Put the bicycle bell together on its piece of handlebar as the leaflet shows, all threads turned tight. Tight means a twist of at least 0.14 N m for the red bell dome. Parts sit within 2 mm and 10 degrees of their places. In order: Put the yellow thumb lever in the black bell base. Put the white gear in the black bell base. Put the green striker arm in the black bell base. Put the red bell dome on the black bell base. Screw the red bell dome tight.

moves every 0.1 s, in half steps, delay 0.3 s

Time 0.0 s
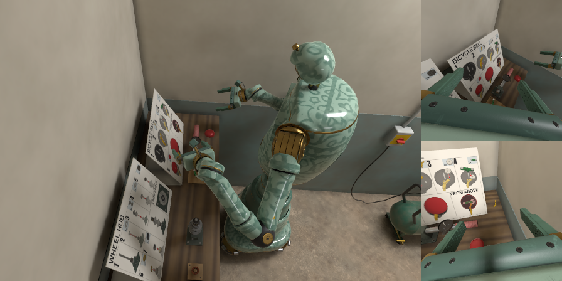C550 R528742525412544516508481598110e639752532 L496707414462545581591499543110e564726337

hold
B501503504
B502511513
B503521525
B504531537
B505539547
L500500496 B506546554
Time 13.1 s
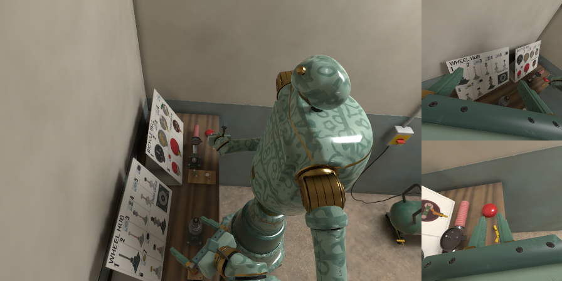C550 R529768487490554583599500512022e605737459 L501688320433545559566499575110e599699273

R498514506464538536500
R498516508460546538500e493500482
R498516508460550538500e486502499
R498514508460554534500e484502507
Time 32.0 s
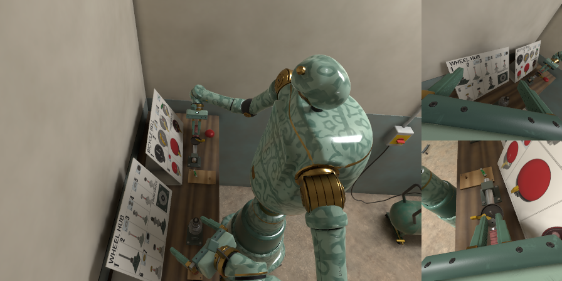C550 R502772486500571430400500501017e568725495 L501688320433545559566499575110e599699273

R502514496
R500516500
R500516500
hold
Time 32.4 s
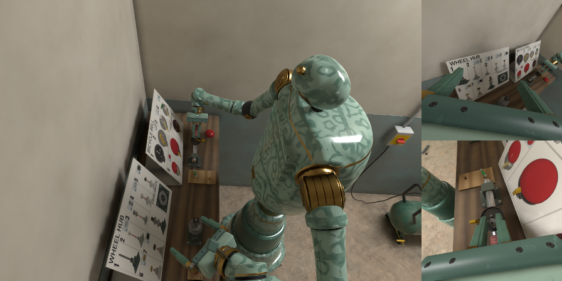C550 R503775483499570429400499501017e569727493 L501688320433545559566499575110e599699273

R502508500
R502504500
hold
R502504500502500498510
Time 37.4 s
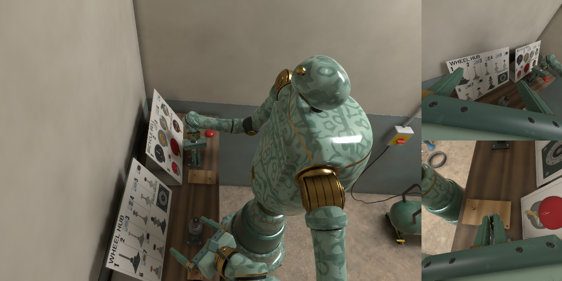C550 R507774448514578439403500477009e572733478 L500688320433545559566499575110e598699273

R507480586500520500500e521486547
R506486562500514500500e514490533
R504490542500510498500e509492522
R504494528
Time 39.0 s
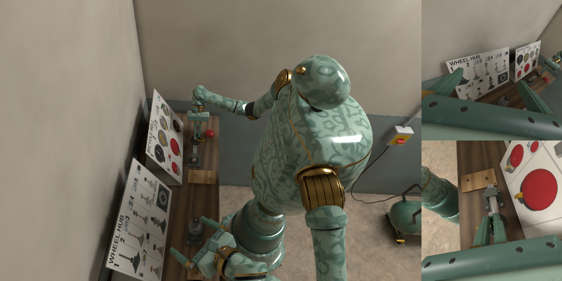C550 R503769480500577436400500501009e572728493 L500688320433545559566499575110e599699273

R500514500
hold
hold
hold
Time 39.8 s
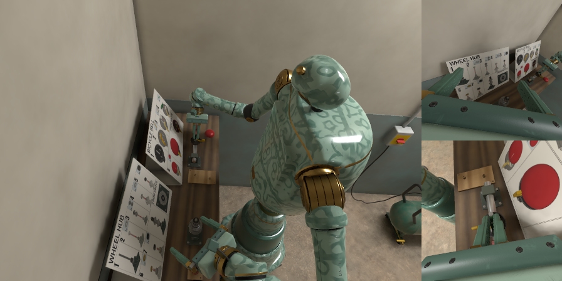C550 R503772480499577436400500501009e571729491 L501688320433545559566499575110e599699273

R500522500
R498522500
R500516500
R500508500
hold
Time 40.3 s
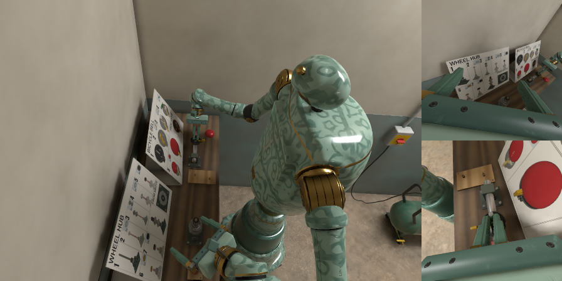C550 R503775480500577436400500501009e570729489 L501688320433545559566499575110e599699273

hold
R500506500500500502510
R500506500500500502508
hold
hold
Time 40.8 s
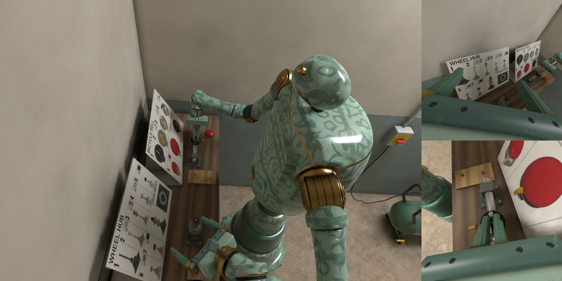C550 R503776480499577436400500501009e570729489 L501688320433545559566499575110e599699273

R502504500
R502486500
R502466502
R509454512508492508500e515496517
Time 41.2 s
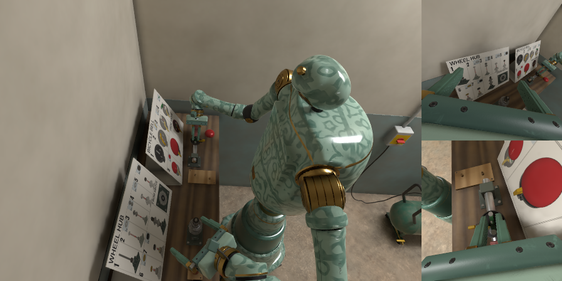C550 R502776480499576435400500501017e570729489 L501688320433545559566499575110e599699273

R519460523517480515500e521496519
R528478538525466523500e527500518
R535498552534456526540e533504510
R544520562538450526540e536508498
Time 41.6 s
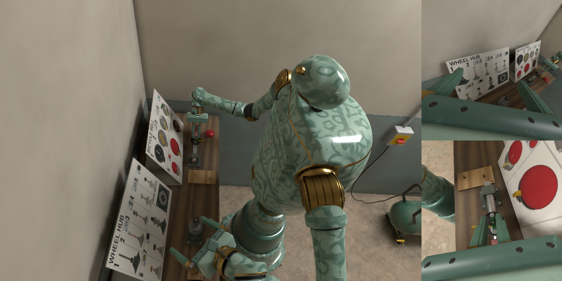C550 R504769482499579439400496497017e574728493 L500688321433545559566499575110e599699273

R548534567539446524540e539512488
R544540562539444520517
R535542554539444516500
R533544548539446512500
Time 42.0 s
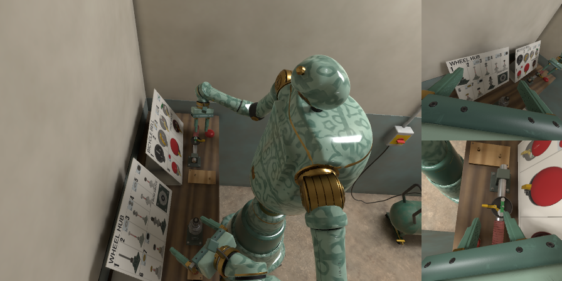C550 R513771495499593463411482458071e581730493 L500688321433545559566499575110e599699273

R531542546535450508500
R524534537526462505500
R518524527520474503500
R511516517512484501500
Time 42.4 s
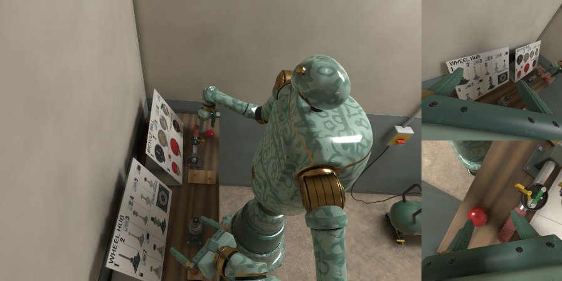C550 R519779505500599486433490426074e589731491 L500688320433545559566499575110e599699273

R507510510508490500500
hold
hold
hold
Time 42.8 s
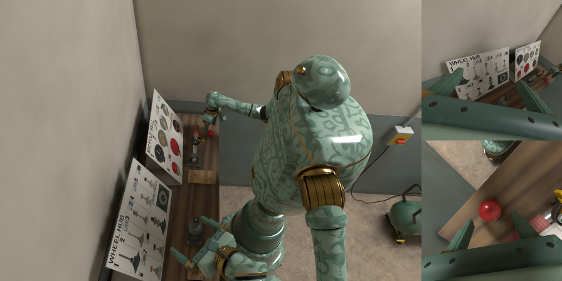C550 R523783510500600499448499415074e593731493 L501688320433545559566499575110e599699273

R500520500
R500538500
R500540500
R500532500
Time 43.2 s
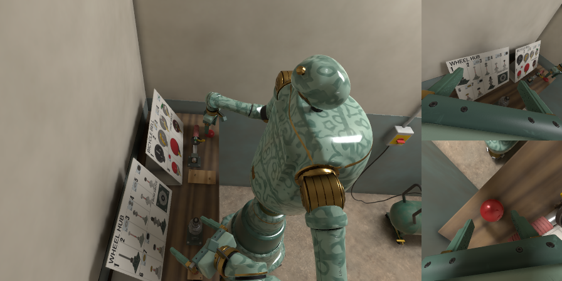C550 R523784510500600500449500414074e593731493 L501688320433545559566499575110e599699273

R500524500
R500516500500500502500
hold
R502502500
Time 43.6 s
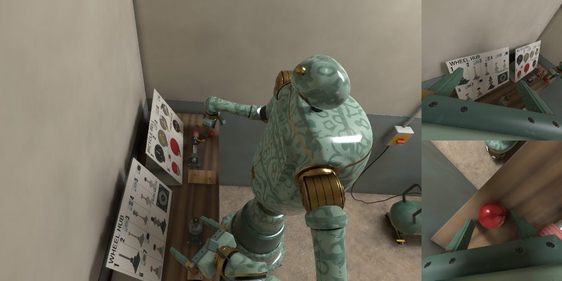C550 R523792510500600500449500414074e593731492 L500688320433545559566499575110e599699273

hold
hold
R500500500500500500476
hold
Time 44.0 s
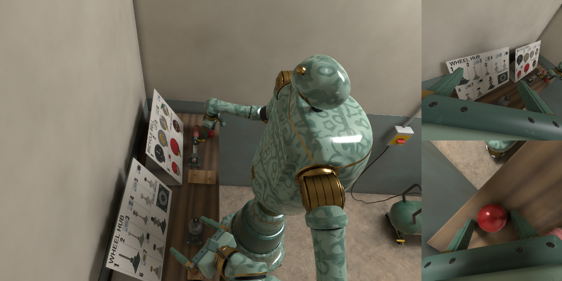C550 R523794510500600500449500414074e593731492 L501688320433545559566499575110e599699273

hold
R500498500
R500494498
R498476496500496500492
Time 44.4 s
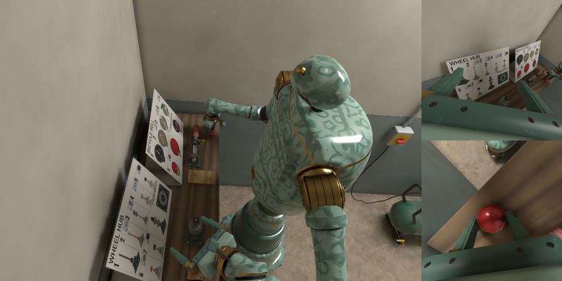C550 R523794510500600500449500414056e593731492 L501688320433545559566499575110e599699273

R493452488500486500500
R478434467500458500500
R463426444500426500500
R450424425500408498500e450492509
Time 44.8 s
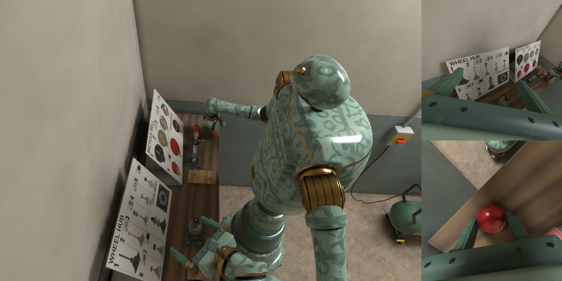C550 R523790509499600500451500413056e593731493 L500688320433545559566499575110e599699273

R445430415500402498500e436492504
R445448417500400500500e434492500
R448466423498400500500e438492496
R454480428498402500500e441492491
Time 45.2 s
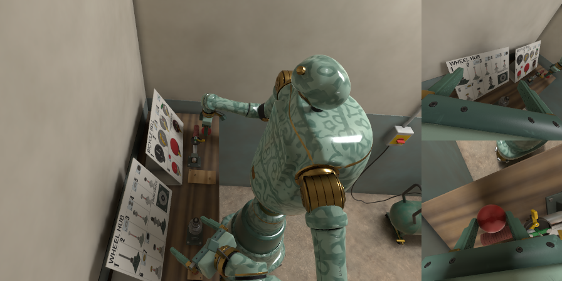C550 R514775497500600500502500400056e584729495 L501688321433545559566499575110e599699273

R458488436500408500500e447492487
R467494450500428500500
R476496463498452500500
R487498479498470502500
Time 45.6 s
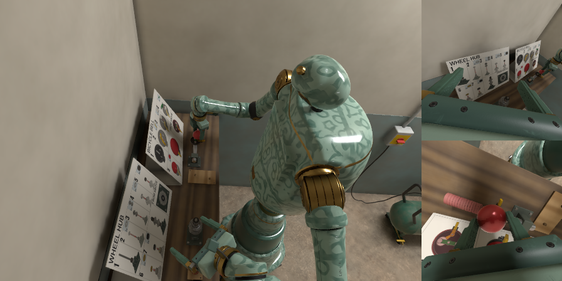C550 R502768480501600500573500432056e572728493 L500688321433545559566499575110e599699273

R491498486500482502500
hold
R500500498500498500500
hold
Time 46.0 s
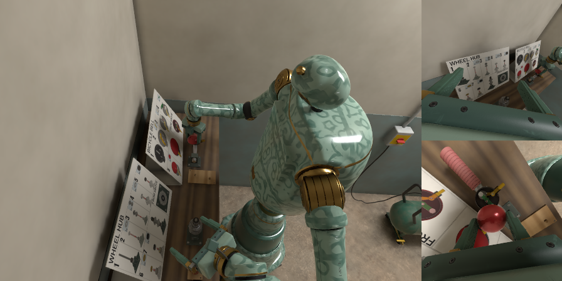C550 R499768474500600500588500452056e567727492 L500688320433545559566499575110e599699273

hold
R509508520
R518518537
R520522543
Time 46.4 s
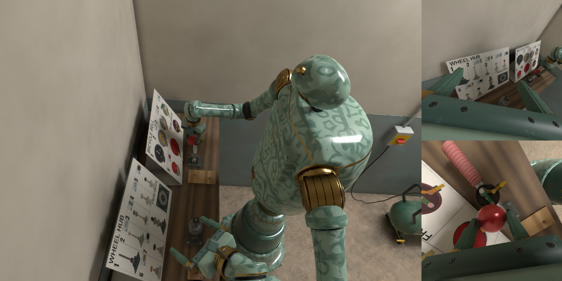C550 R499768474500600500589500454056e567727492 L500688320433545559566499575110e599699273

R518520535
R511516519
R504514506
R500514502
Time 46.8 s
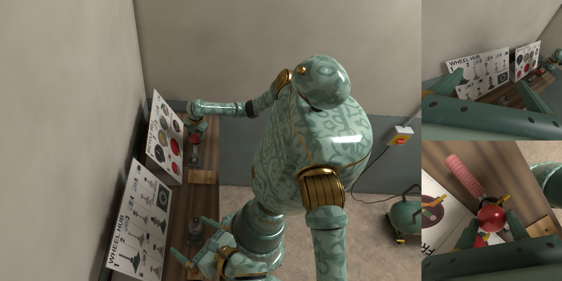C550 R502772482500600500589500454056e572726496 L501688321433545559566499575110e599699273

R500514500
R500508500
hold
hold
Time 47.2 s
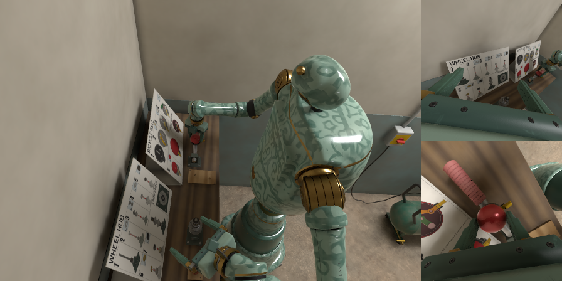C550 R503775482500600500589500454056e573727496 L500688320433545559566499575110e599699273

R500502500500548500500e503512480
R500502500500596500500
R500502502500616500500
R500500502500618498500e503518452
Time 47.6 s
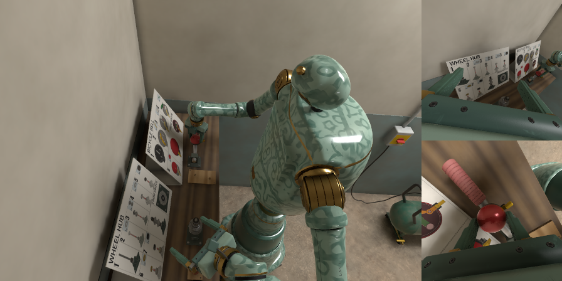C550 R502776482500600500583500444056e574728494 L501688320433545559566499575110e599699273

R500500502500618498500
R500500502500618500500
R500500502500618500500
R498500502500618500500
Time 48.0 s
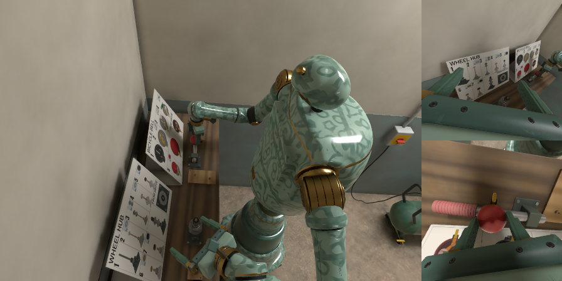C550 R503776482500600500512500401056e574732484 L500688320433545559566499575110e599699273

R498500502498618500500
R498500502500610500500
R498500502500570500500
R498500504500526500500
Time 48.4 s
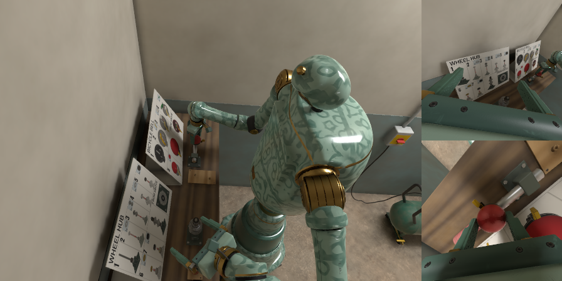C550 R503776482500600500433500426056e573734472 L501688320433545559566499575110e599699273

R500500504500504500500
hold
R498500502500498500510
R498500502500498500507
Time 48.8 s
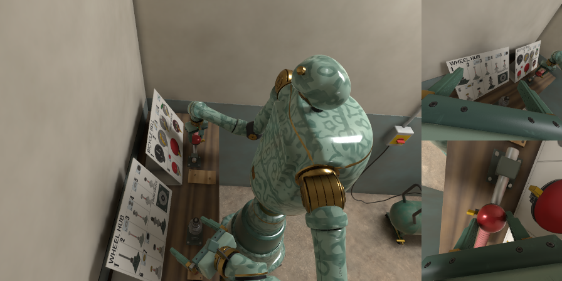C550 R503776482500600499413500451056e572734466 L501688320433545559566499575110e599699273

hold
hold
R502498500500492500500
R502498500500454502500
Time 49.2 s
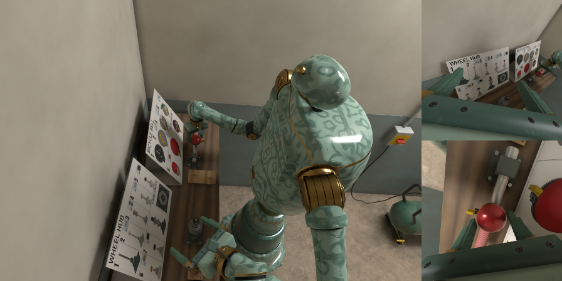C550 R503776482500600499413500451063e572734466 L500688321433545559566499575110e599699273

R500496500500410502500
R500496500500388500500
R502496500500386500500
R502498500500386500500
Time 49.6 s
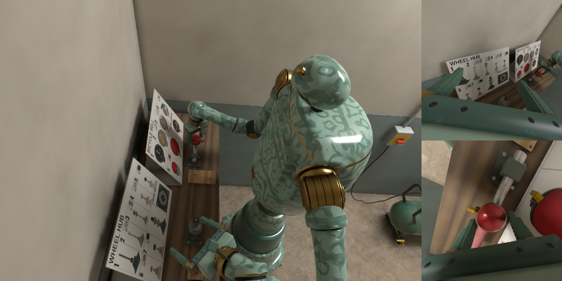C550 R503776482500600500433500425063e573734471 L500688320433545559566499575110e599699273

R502496500500386502500
R500498500498386502500
R500498500498386500500
R500498500500386500500
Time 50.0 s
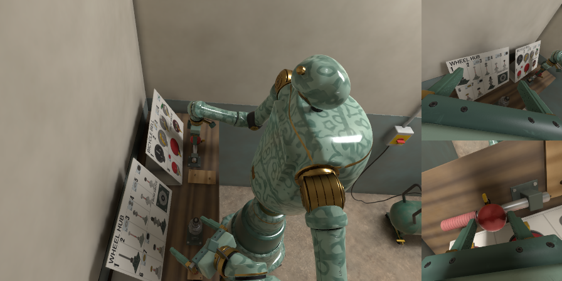C550 R503775482500600500511500401063e574732484 L500688320433545559566499575110e599699273

R502500500500386500500
R502500500498386502500e498484532
R500500500498386502500
R500498500498384502500
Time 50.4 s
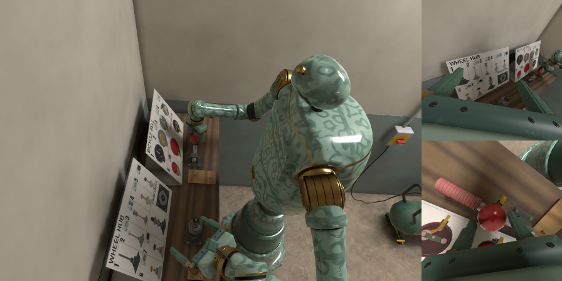C550 R503775482501600500581500442063e573727494 L500688320433545559566499575110e599699273

R500498500500386502500e495484524
R502500500500386502500
R502500500500386500500
R500498500500386500500e493488518
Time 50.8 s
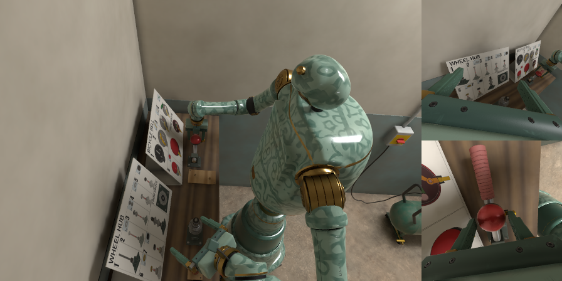C550 R502775482500600500598500522063e573724500 L500688320433545559566499575110e599699273

R500498500498386502500
R500500500498386502500
R500500502500386502500e497488514
R500500500500386502500
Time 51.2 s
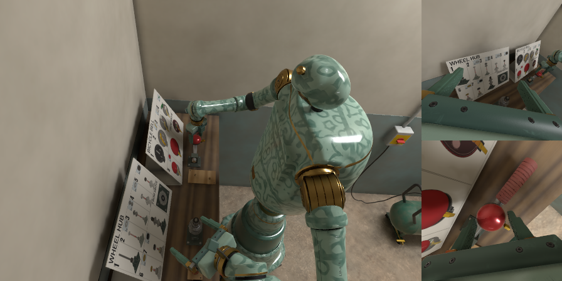C550 R503775482500600500549500587063e571721504 L500688320433545559566499575110e599699273

R500498500498394500500
R500498500498432500500
R502500500500474500487
R502500500
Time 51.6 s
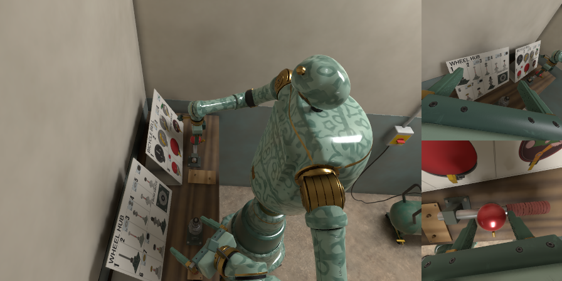C550 R502775482500600500470500596063e570718508 L501688320433545559566499575110e599699273

R502500500500500500500
hold
R502500500500508500492
R500500500500550500500e505510490
R500502500500594500500
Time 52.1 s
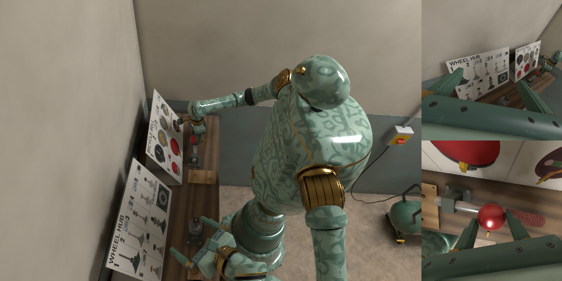C550 R503775482500600500459501591056e570718508 L500688320433545559566499575110e599699273

R500504500500616498500
R500504500500622498500e505516480
R500504500500624498500
R500504502500622498500e507518476
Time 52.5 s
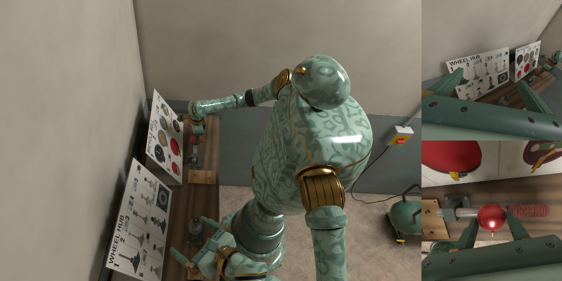C550 R503775482500600499514501599056e571720506 L501688320433545559566499575110e599699273

R500504502500624498500
R500504502502622498500
R500504502502624498500e504520472
R500504502502624496500
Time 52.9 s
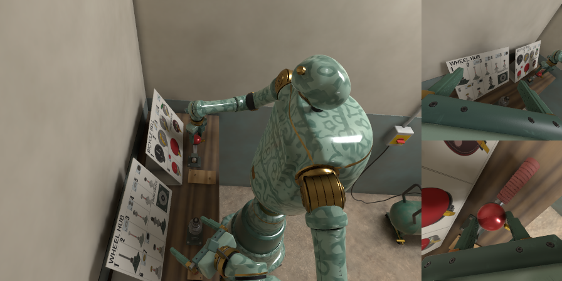C550 R503775482500600499580501561056e572723502 L501688320433545559566499575110e599699273

R500504504500624496500e504520464
R500504504500622496504
R502506504500622496500
R502506502500622496500e501522454
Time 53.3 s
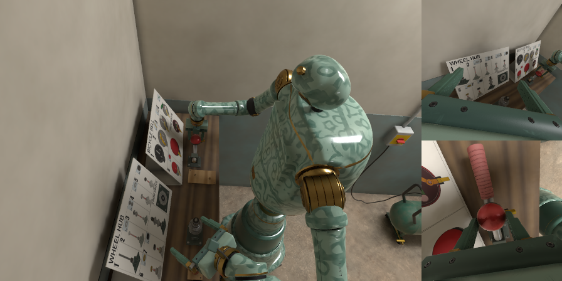C550 R502775482499600499594501465056e574727496 L501688320433545559566499575110e599699273

R500508502500622498504
R500508502500624498500
R500506502500624498500e498518438
R498506502500624498500
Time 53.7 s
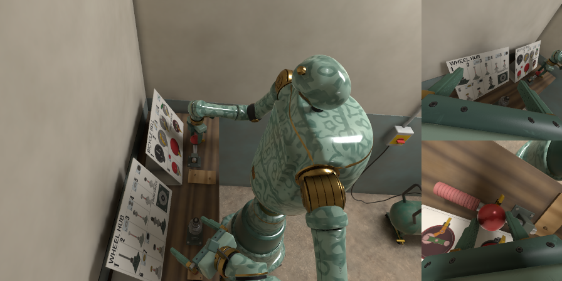C550 R503775482500600499543500410054e574731487 L501688320433545559566499575110e599699273

R498506502500624498500
R498506502500624500500
R498506504500622500500
R498506504500624498500
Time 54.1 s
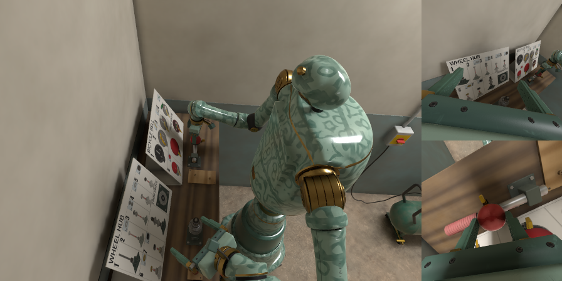C550 R503775482500600499446500416053e573734473 L501688320433545559566499575110e599699273

R498506504500624498500e482494437
R498506504500622500500
R498504504500624500500e488492461
R498502502500614498500e493496482
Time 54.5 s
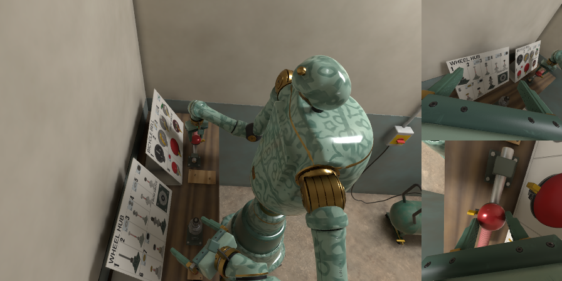C550 R503775482500600499403500478053e569734458 L501688320433545559566499575110e599699273

R498500502500574500500
R498500502500528500506
hold
hold
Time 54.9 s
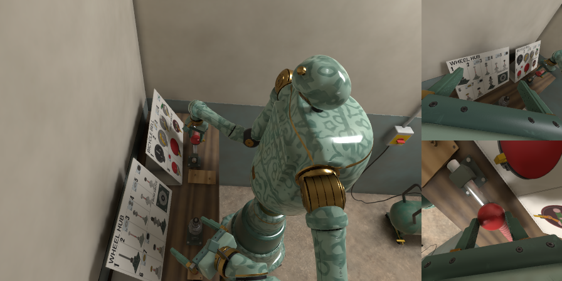C550 R503775482501600499417501557053e567733452 L501688320433545559566499575110e599699273

hold
hold
R498502502500502502510
R498502502500502502509
hold
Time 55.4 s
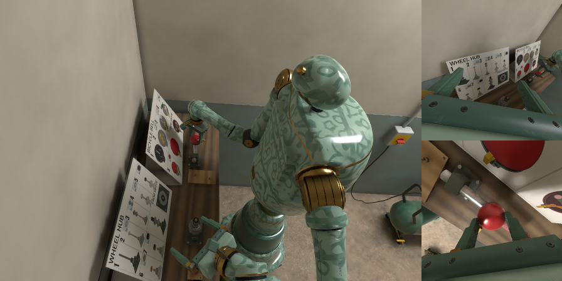C550 R503774482501600499421501561052e567732452 L501688320433545559566499575110e599699273

hold
R500498500500474500500e507504518
R500500500500428500500
R500500502500396500500
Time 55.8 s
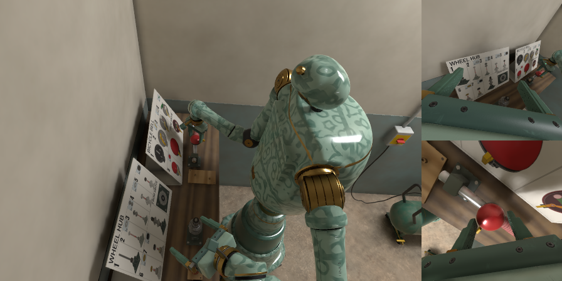C550 R503775482500600499421501562061e567733452 L500688320433545559566499575110e599699273

R502500502500386502500e522508565
R502500500500384502500
R502500500500384500500
R500500500498384500500e512496569
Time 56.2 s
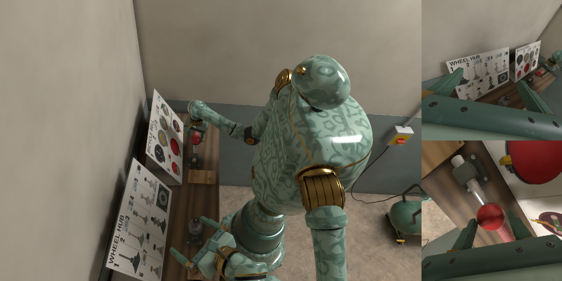C550 R502775482500600500401501512061e570734462 L500688320433545559566499575110e599699273

R500500500498384500500
R502500500498384500500
R502500500498384502500
R500500500498384502500
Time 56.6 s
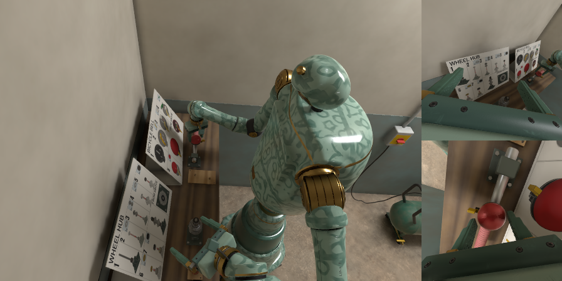C550 R503775482500600500426500433061e573734476 L500688320433545559566499575110e599699273

R500500500500384500500
R500498500500386500500
R502500500498386502500
R500500500498384502500
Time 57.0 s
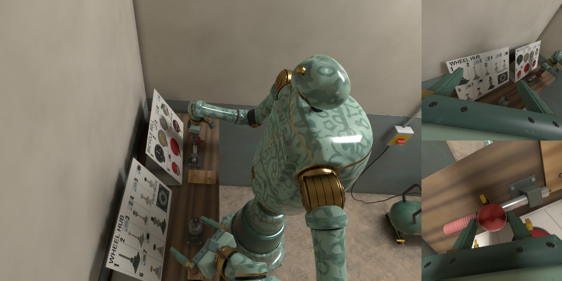C550 R503775482500600500513500401061e574730489 L501688320433545559566499575110e599699273

R500500500500384502500e496484530
R500498500500384502500
R500498500500386502500
R500498500500384500500e495484522
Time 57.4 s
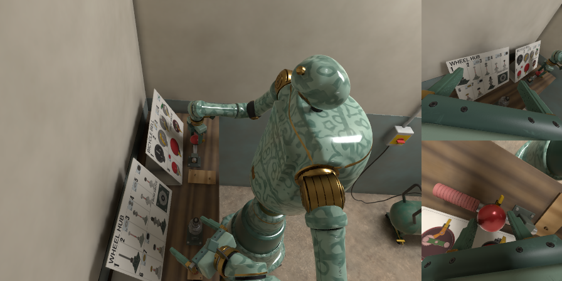C550 R503775482500600500576500436061e573726497 L501688320433545559566499575110e599699273

R502500500498384500500
R502500500498384502500
R500500500500384502500e497488518
R500498500500384502500
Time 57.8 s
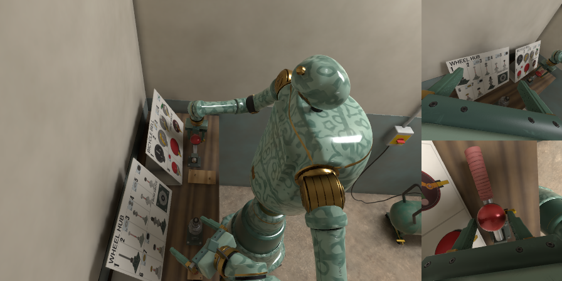C550 R503775482501600500599500514061e572723502 L501688320433545559566499575110e599699273

R500498500500384500500
R500500500498384502500e497488512
R502500500498384502500
R502500500500410502500
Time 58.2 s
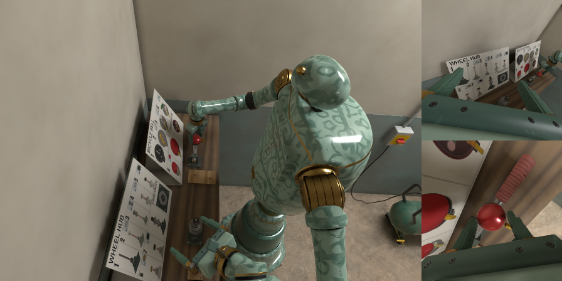C550 R503775482500600500554500584061e571720506 L500688320433545559566499575110e599699273

R500498500500454500500
R500500500500488500488
hold
hold
